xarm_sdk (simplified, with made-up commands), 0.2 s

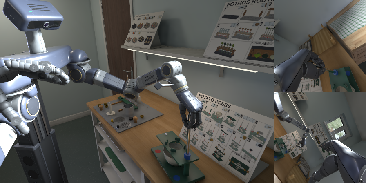R 320 -360 539, 67 23 -71, 36 73 58, 96, tips 15 -12 123, 21 106 124, 4 106 125, -13 107 122, -28 104 102. L 642 -11 285, -1 2 -100, -73 69 2, 1, tips 18 -40 124, 23 -53 125, 6 -59 125, -10 -41 57, -21 -41 51. Base. Camera 568 -629 675, -19 91 -37, 98 18 -6
right.set_servo_cartesian([320.1, -360.3, 539.0, 140.7, 24.0, 135.5])
right.set_gripper_position(850)
right.move_thumb(14.9, -12.0, 123.1)
right.move_index(21.1, 105.6, 124.2)
right.move_middle(4.0, 106.3, 125.3)
right.move_ring(-12.5, 106.7, 121.6)
right.move_little(-28.1, 104.4, 102.2)
left.set_servo_cartesian([642.1, -11.0, 285.2, 179.0, 0.6, -133.4])
left.set_gripper_position(9)
left.move_thumb(18.1, -40.0, 123.9)
left.move_index(23.3, -53.2, 124.9)
left.move_middle(6.3, -58.9, 124.5)
left.move_ring(-9.7, -41.4, 56.7)
left.move_little(-21.4, -41.1, 51.3)
base.move(0.0, 0.0, 0.0)

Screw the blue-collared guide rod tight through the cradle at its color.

right.set_servo_cartesian([320.6, -360.2, 538.9, 140.7, 24.0, 135.5])
left.set_servo_cartesian([643.3, -11.5, 284.4, 179.9, 0.3, -137.9])
left.set_gripper_position(0)
left.move_thumb(18.1, -43.0, 122.9)
left.move_index(23.3, -52.2, 124.9)
left.move_middle(6.3, -57.9, 124.5)
left.move_ring(-9.7, -41.4, 57.7)
left.move_little(-21.4, -40.1, 52.3)
base.move(0.0, -0.1, 0.0)
